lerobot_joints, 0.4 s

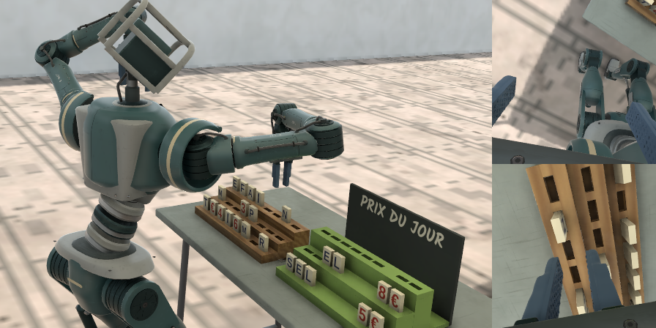R joints 105 48 -100 110 -80 87 -11, 429 -194 197, 0 1 -100, -95 31 0, 25. L joints 156 63 -107 116 136 -115 59, 268 277 434, 1 1 -100, 0 -100 -1, 110. Torso joints 386. Base. Camera -1053 -1325 846, 72 62 -31, 66 -75 4
{"right_j1.pos": 104.7, "right_j2.pos": 48.1, "right_j3.pos": -100.1, "right_j4.pos": 109.8, "right_j5.pos": -80.1, "right_j6.pos": 87.4, "right_j7.pos": -11.4, "right_grip.pos": 23, "left_j1.pos": 156.4, "left_j2.pos": 63.2, "left_j3.pos": -106.7, "left_j4.pos": 115.8, "left_j5.pos": 136.3, "left_j6.pos": -114.9, "left_j7.pos": 58.8, "left_grip.pos": 100, "t1.pos": 385.9, "forward.pos": 0.0, "left.pos": 0.0, "turn_left.pos": 0.0}

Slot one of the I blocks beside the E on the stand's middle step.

{"right_j1.pos": 101.5, "right_j2.pos": 30.1, "right_j3.pos": -99.5, "right_j4.pos": 95.8, "right_j5.pos": -80.5, "right_j6.pos": 85.0, "right_j7.pos": -7.5, "right_grip.pos": 22, "left_j1.pos": 156.4, "left_j2.pos": 63.3, "left_j3.pos": -106.7, "left_j4.pos": 115.9, "left_j5.pos": 136.3, "left_j6.pos": -114.9, "left_j7.pos": 58.8, "left_grip.pos": 100, "t1.pos": 385.9, "forward.pos": -0.1, "left.pos": 0.1, "turn_left.pos": 0.0}
